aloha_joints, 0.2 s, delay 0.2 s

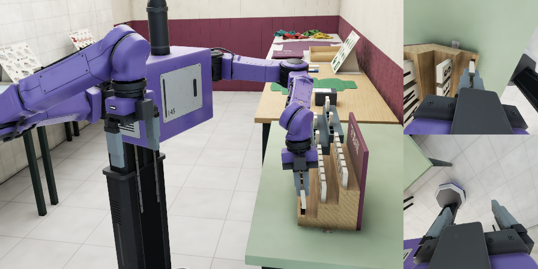R joints 79 99 131 125 -10 -149 91, 328 -408 330, 0 0 -100, 0 -100 0, 94. L joints 86 23 83 93 -73 -93 32, 517 31 94, 14 -1 -99, -91 -40 -12, 11. Torso joints 742. Base. Camera 908 -959 648, -56 75 -34, 81 58 -4
[1.504, 0.405, 1.443, 1.615, -1.280, -1.631, 0.565, 0.11, 1.375, 1.731, 2.284, 2.174, -0.171, -2.595, 1.585, 1.00, 0.742, 0.000, 0.000, 0.000]

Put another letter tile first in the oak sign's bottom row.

[1.492, 0.393, 1.434, 1.599, -1.302, -1.608, 0.557, 0.00, 1.375, 1.731, 2.283, 2.174, -0.171, -2.595, 1.584, 1.00, 0.742, 0.000, 0.000, 0.000]
